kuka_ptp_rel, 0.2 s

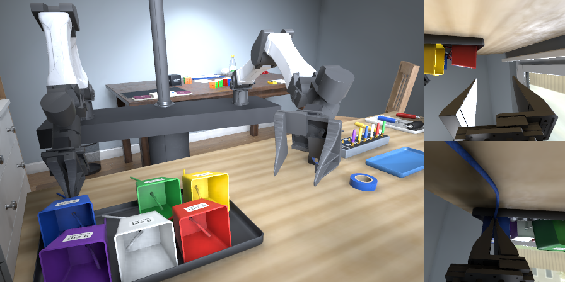R joints 2 35 119 -25 91 1, 552 -284 39, 77 1 -64, -1 100 0, 3. L joints 4 67 54 -4 44 -20, 720 145 115, 58 -75 -31, 79 61 0, 75. Camera 1145 -143 364, -90 26 -34, 29 96 -3

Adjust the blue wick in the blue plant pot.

R: PTP_REL {A1 -0.03, A2 0.00, A3 -0.30, A4 -0.18, A5 -0.09, A6 -0.35}
R: GRIP(0.0)
